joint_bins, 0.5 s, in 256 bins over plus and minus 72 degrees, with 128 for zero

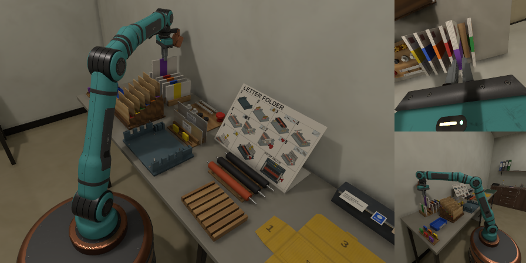R joints -29 20 69 0 91 37, 755 382 214, 0 0 -100, 15 99 0, 10. Camera -162 -809 802, 58 56 -59, 72 -69 6

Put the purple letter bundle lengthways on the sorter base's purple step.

128 121 127 128 136 96 0
